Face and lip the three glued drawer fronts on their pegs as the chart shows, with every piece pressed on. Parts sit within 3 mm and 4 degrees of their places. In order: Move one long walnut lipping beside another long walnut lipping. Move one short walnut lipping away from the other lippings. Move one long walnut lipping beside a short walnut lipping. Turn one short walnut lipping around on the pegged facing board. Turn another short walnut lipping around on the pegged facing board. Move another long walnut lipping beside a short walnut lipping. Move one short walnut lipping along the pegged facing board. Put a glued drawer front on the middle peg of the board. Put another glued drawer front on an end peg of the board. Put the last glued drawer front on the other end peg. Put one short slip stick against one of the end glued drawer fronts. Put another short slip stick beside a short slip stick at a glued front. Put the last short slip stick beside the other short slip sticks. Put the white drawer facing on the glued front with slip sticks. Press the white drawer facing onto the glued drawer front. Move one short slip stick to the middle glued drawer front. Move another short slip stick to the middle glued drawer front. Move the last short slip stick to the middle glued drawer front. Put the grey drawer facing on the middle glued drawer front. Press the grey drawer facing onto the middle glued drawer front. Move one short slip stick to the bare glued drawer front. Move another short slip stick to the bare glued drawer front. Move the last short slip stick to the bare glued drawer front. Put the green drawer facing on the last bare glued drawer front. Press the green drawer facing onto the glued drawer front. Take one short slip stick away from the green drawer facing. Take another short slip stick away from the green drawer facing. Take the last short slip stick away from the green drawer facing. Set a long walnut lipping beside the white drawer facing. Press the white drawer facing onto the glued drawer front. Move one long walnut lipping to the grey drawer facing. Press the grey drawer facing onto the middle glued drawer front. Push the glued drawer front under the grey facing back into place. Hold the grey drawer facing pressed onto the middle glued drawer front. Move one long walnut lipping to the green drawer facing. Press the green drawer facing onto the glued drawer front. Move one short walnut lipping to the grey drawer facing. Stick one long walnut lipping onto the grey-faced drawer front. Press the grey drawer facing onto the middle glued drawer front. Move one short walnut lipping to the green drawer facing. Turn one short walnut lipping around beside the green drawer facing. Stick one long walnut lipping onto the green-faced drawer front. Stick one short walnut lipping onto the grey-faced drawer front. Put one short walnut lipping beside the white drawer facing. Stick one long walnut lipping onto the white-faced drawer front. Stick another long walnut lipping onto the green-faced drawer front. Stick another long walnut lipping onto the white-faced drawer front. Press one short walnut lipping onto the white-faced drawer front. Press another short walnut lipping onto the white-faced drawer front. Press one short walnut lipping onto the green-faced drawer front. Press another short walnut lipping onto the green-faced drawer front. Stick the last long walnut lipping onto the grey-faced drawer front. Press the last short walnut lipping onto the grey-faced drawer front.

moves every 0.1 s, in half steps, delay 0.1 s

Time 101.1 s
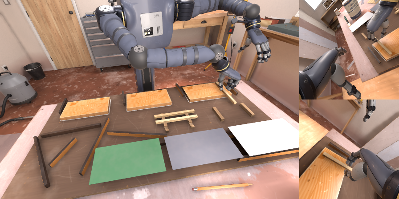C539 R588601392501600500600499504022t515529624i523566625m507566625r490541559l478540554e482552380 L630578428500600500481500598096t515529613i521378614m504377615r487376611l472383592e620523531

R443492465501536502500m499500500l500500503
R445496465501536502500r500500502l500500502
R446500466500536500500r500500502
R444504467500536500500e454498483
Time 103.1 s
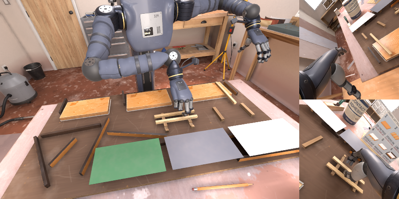C539 R529602355500600500527500404024t515528624i523566625m506567625r490540566l479539560e441558372 L630578428500600500481500598096t515529613i521378614m504377615r487376611l472383592e620523531

R478530486500514500500
R490524494500506500500
R497510499500502500500
R500504500
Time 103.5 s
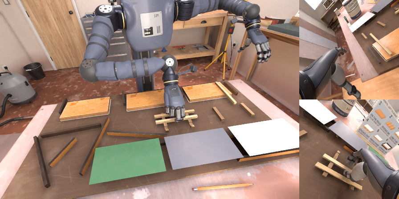C539 R523607351500600500514500401024t515528624i523566625m506567625r490540566l479539560e438560373 L630578428500600500481500598096t515529613i521378614m504377615r487376611l472383592e620523531

R500502500
hold
hold
R500516500t500503500i500497500m500495500
R501528502
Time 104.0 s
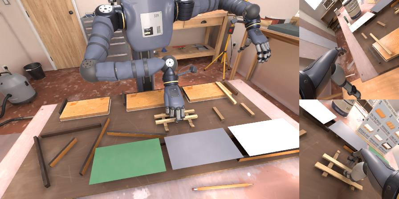C539 R523607351500600500514500401024t515528624i523566625m506567625r490540566l479539560e438560373 L630578428500600500481500598096t515529613i521378614m504377615r487376611l472383592e620523531

R501522502501500502500i500496500m500495500
Rt500503500i500496500m500495500
Rm500495500
R498502501t500503500i500496500m500495500
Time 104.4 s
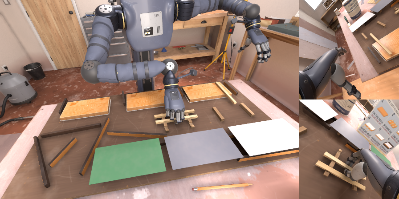C539 R523611352500600500514500401015t515531624i523561625m506560625r490540566l479539560e438562374 L630578428500600500481500598096t515529613i521378614m504377615r487376611l472383592e620523531

Rt500503500i500496500
R498500501m501500500
R500486500i500500499m500497499
R501472502500498500500t501510497i499497498m500493497r500500497l500501498
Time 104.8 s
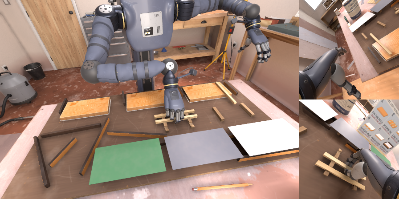C539 R523610352500600500514500401010t516533624i523558625m507558626r490540566l479539560e438562374 L630578428500600500481500598096t515529613i521378614m504377615r487376611l472383592e620523531

R508470507500490500500t501518494i499493497m499489495l501500497
R516474514500482500500t501519493i499492497
R525480524500474500500t501519493i499491497m499490495r500500497l501500497e506480490
R532490529500466500500
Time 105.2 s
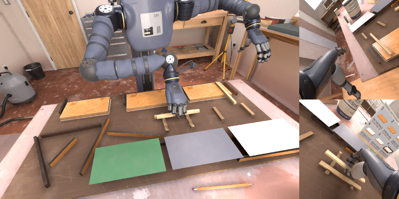C539 R526603355500600500527500404007t516535624i524557624m506556625r490540563l479539557e438558372 L630578428500600500481500598096t515529613i521378614m504377615r487376611l472383592e620523531

R534496533500462500500r500500497l500500498
R535496534500462500500r500500497l500500498
R534496533499462498500
R534498533502462499500r500500497l500501498
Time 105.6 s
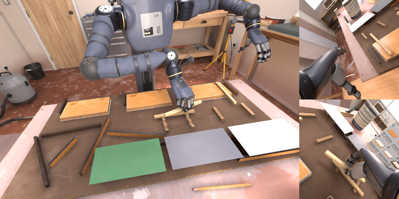C539 R533602361499600499550500413007t516535624i524557624m506556625r491540560l479539554e440557372 L630578428500600500481500598096t515529613i521378614m504377615r487376611l472383592e620523531

R534500533502462499500
R535500532500462500500e513486494
R534502533500462500500t501519493r499501498l500501499e513486494
R533502531502462499500e513490496
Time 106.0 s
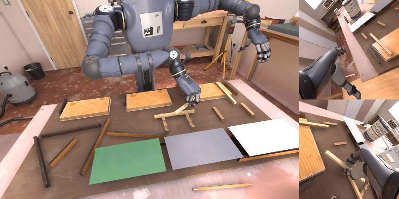C539 R540602368499600499573500431007t516535624i524557624m506556625r491540558l479540553e442556371 L630578428500600500481500598096t515529613i521378614m504377615r487376611l472383592e620523531

R533502531501462497500e516492497
R534502533499462498500r500502499l500501499e519492498
R534504533500464500500e523490498
R534504533500464500500
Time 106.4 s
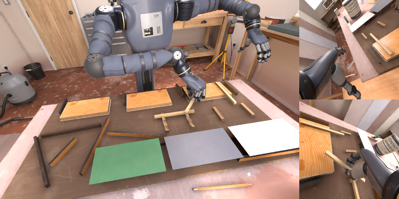C539 R548602375500600499589500455007t516535624i524557624m506556625r490542556l478542551e446554370 L630578428500600500481500598096t515529613i521378614m504377615r487376611l472383592e620523531

R534506533502462499500
R534508533502462499500
R535508532499462498500
R534508533499462498500
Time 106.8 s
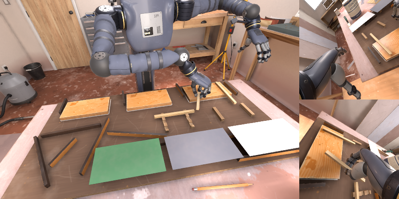C539 R556603383500600499599500486007t516535624i524557624m506556625r490543556l478542551e453553370 L630578428500600500481500598096t515529613i521378614m504377615r487376611l472383592e620523531

R533510531500464500500
R532512529502466499500
R524520522502474499500
R514524515500482500500
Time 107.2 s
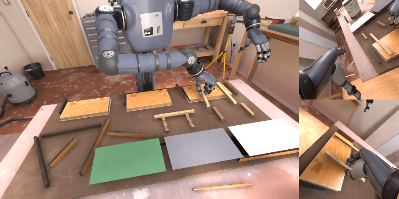C539 R562605389500600500600500508007t516535624i524557624m506556625r490543556l478542551e459552371 L630578428500600500481500598096t515529613i521378614m504377615r487376611l472383592e620523531

R506518508
R501510502
R500504500
hold
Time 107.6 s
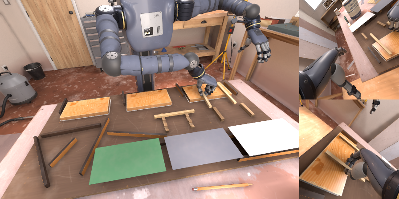C539 R564608390500600500599500514007t516535624i524557624m506556625r490543556l478542551e462554372 L630578428500600500481500598096t515529613i521378614m504377615r487376611l472383592e620523531

hold
R500500500500498500500t501510497i499496499m500495498
Rt501500500i500499500m500499500
Rt500498500i500501500m500501500
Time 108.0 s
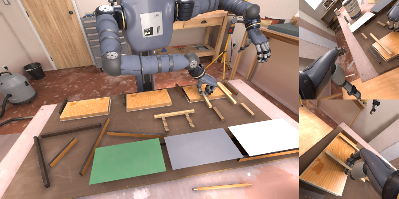C539 R564608390500600500599500515008t516535624i524558625m507556625r490543556l478542551e462554372 L630578428500600500481500598096t515529613i521378614m504377615r487376611l472383592e620523531

R498498501500502500500t500497500i500503500m500503500
R496482497500504500500t499497500i500504500m500504500e496482493
R492468493500508500500t499495500i500507500m500509500r500499502l500499501e490474489
R480472487500520500500t499496500i500505500r500497503l500500503
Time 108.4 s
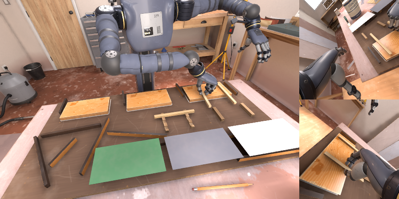C539 R563604390500600500599500512017t516530624i524562625m507561626r490542556l478542551e461551371 L630578428500600500481500598096t515529613i521378614m504377615r487376611l472383592e620523531

R471482481500530500500r500498506l500499503
R466492476500534500500i500502501r500499504l501498506
R466496476500536500500r500500503
R466500476500536500500r500500502l500500503
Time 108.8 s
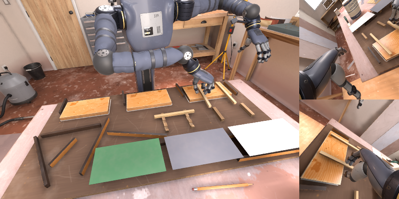C539 R556601385500600500599500487024t515527624i524566625m506566626r490540562l479539557e453551370 L630578428500600500481500598096t515529613i521378614m504377615r487376611l472383592e620523531

R468502476500536500500r500500502l500500502
R466504476500536500500r500500502
R466502476500536500500r500500502
R466502476500534500500r500500502e481496498
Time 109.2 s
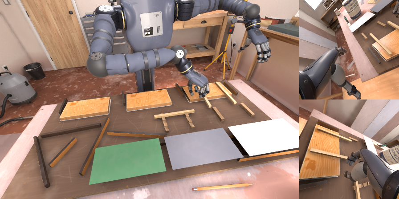C539 R550601380501600500593499463024t515527624i524566626m506566626r490540564l478539559e449553370 L630578428500600500481500598096t515529613i521378614m504377615r487376611l472383592e620523531

R466504476501536502500r500500502l500500501e484498499
R467502478499536503500
R467502478498536501500
R466502476500536500500
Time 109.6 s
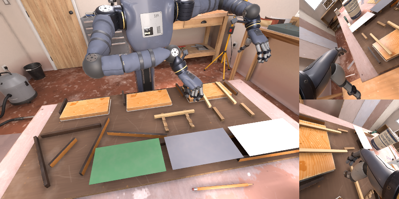C539 R543601375500600500580500440024t515527624i524566626m506566626r490540566l478539560e444554370 L630578428500600500481500598096t515529613i521378614m504377615r487376611l472383592e620523531

R466502476500534500500
R466504476501534502500
R466506476501536502500
R466506476500536500500
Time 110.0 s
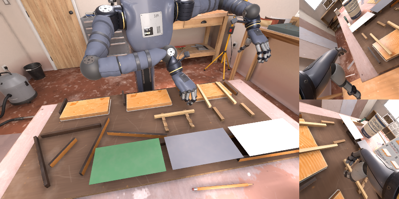C539 R535601370500600500561500421024t515527624i524566626m506566626r490540566l478539560e441556371 L630578428500600500481500598096t515529613i521378614m504377615r487376611l472383592e620523531

R468506476498536501500e496500500
R466508476499536503500e497498499
R466510476500536500500e496502502
R466510476500534500500
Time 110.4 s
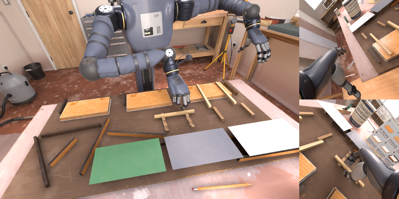C539 R528602365500600500537500407024t515527624i524566626m506566626r490540566l478539560e439557372 L630578428500600500481500598096t515529613i521378614m504377615r487376611l472383592e620523531

R469510477500532500500
R479520484500524500500
R487528491501514502500
R494522496499506503500
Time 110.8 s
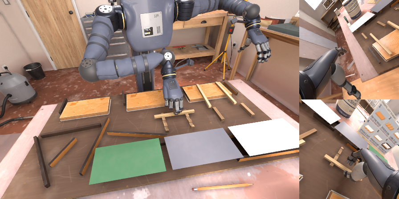C539 R522605361500600500517500401024t515527624i524566626m506566626r490540566l478539560e437559373 L630578428500600500481500598096t515529613i521378614m504377615r487376611l472383592e620523531

R499510498498502501500
hold
hold
R498518501t500503501i500495500m500495500
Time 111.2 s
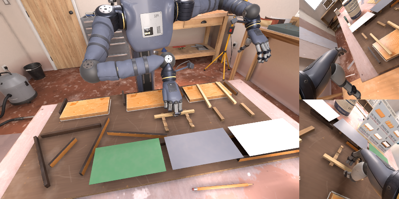C539 R522607360500600500515500401024t515527624i524566626m506566626r490540566l478539560e438561373 L630578428500600500481500598096t515529613i521378614m504377615r487376611l472383592e620523531

R496530502502502499500t500504501i500494500
R496524502t500505500i500494500m500494500
Rt500506500i500494500m500494500
Rt500506500i500495500m500494500
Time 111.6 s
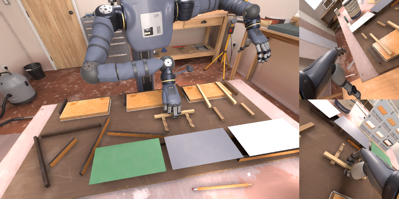C539 R521611360500600500514500401013t515532625i524560626m507560626r490540566l478539560e437563374 L630578428500600500481500598096t515529613i521378614m504377615r487376611l472383592e620523531

Rt500505500
R500502500t500504498i499497498m500497498
R500500500t501512495i499494497m499495496r500500498l501500498
R500488500t501514495i498493497m499493496r500500497
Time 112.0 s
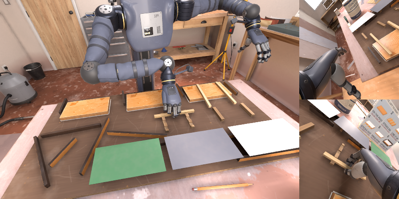C539 R521611360500600500514500401009t515534625i524558626m507558626r490540566l478539560e437563374 L630578428500600500481500598096t515529613i521378614m504377615r487376611l472383592e620523531

R503472501500498500500t502515495i499492498l501500497
R507468505500490500500t502519493i498490497m500491496r500500497
R512474512500482500500t502520492i498490496r500500497l501500498
R517484516500474500500t502521492i498489496m499490496l500500498e497478490
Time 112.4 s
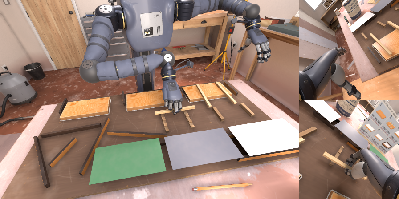C539 R522605361500600500519500402007t515535624i524557626m507557625r490540562l479539557e437561373 L630578428500600500481500598096t515529613i521378614m504377615r487376611l472383592e620523531

R521492521500466500500r500500497l500500498
R525498524500462500500l500500498
R525498524500462500500
R525498524500462500500t502519493i498490496r500501497l500501498
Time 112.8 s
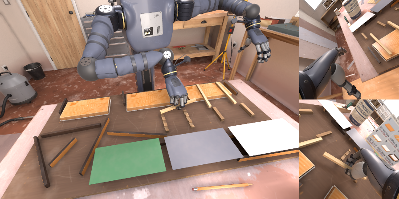C539 R527603366500600500543500410007t515535624i524557626m506557625r490540559l479540554e437558372 L630578428500600500481500598096t515529613i521378614m504377615r487376611l472383592e620523531

R525498524500462500500
R526500525501462497500t502517494i498491497m500492496l500501498
R526502525501462497500r499501499e499484494
R525502524500462500500l500501499
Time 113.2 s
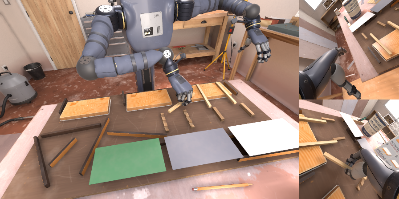C539 R533603371500600500567500426007t515535624i524557626m506557625r491541557l479541552e437556372 L630578428500600500481500598096t515529613i521378614m504377615r487376611l472383592e620523531

R524502522500462500500t502516494r499502499l500501499
R523504524502462499500
R525502524502464499500t502516495i498492497
R525502524500464500500
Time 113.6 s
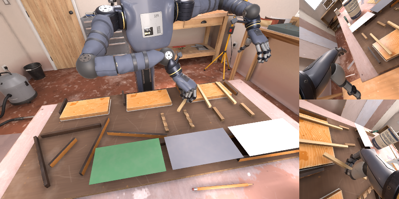C539 R538603376500600500586500448007t515535624i524557626m506557625r490542556l478542551e438554371 L630578428500600500481500598096t515529613i521378614m504377615r487376611l472383592e620523531

R526504525500462500500
R525506524502462499500
R525506524501462497500
R525508524499462498500t502515495m500493497
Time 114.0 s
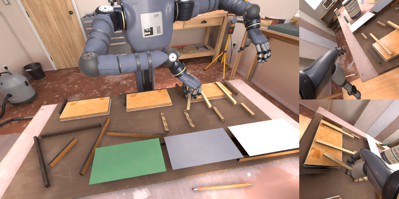C539 R544603382500600500597501475007t515535624i523557626m506557625r490543556l478542551e441552370 L630578428500600500481500598096t515529613i521378614m504377615r487376611l472383592e620523531

R525508524500462500500e526482494
R525508524500464500500e529482495
R524508522500466500500m499494497
R517518516502474499500t502514495i499493497
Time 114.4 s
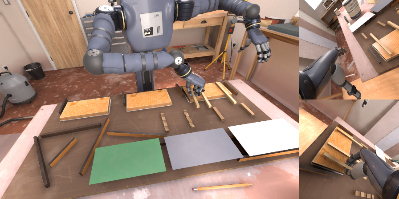C539 R550605387500600500600500506007t515535624i523557626m507557625r490543556l478542551e448549369 L630578428500600500481500598096t515529613i521378614m504377615r487376611l472383592e620523531

R510524511502484499500
R505518506500492500500
R503508501500496500500t502516495i499491497m499493497
R500504500t502520493i498490496m499491496
